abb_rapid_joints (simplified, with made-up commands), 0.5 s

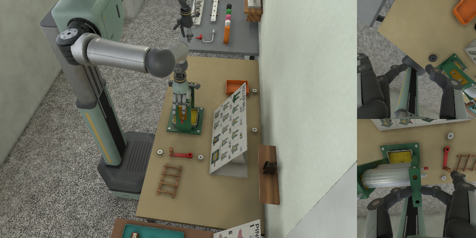R joints 97 18 -120 111 -62 -4 -90, 426 -77 254, 0 -2 -100, 0 -100 2, 15, tips 0 -17 128, 23 78 145, 0 15 130, -23 89 140. L joints 109 73 -122 125 -75 -3 -91, 392 365 324, 0 -1 -100, 63 -78 0, 38, tips 0 29 145, 23 -100 131, 0 -27 147, -23 -103 129. Torso joints 923. Base. Camera 602 -990 1277, -13 61 -78, 99 15 -5
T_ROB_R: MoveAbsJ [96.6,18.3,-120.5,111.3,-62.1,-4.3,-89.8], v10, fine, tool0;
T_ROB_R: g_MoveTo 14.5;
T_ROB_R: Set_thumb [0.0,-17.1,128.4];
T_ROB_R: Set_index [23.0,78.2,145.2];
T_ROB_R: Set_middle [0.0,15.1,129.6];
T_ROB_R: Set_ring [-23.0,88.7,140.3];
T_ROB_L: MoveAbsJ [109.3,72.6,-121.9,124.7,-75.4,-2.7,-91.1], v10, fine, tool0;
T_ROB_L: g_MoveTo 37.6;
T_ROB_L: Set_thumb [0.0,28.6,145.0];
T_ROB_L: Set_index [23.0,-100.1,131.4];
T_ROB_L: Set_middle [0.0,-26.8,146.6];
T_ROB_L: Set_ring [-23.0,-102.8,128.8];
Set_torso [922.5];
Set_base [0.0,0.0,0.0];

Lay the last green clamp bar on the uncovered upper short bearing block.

T_ROB_R: MoveAbsJ [96.1,17.3,-120.9,109.6,-62.2,-4.5,-90.3], v20, fine, tool0;
T_ROB_R: g_MoveTo 0.5;
T_ROB_R: Set_thumb [0.0,-10.8,125.0];
T_ROB_R: Set_index [23.0,77.9,145.3];
T_ROB_R: Set_middle [0.0,3.2,122.8];
T_ROB_R: Set_ring [-23.0,89.2,140.0];
T_ROB_L: g_MoveTo 37.5;
T_ROB_L: Set_thumb [0.0,28.1,145.2];
T_ROB_L: Set_index [23.0,-103.3,128.3];
T_ROB_L: Set_middle [0.0,-27.0,146.6];
T_ROB_L: Set_ring [-23.0,-103.5,128.6];
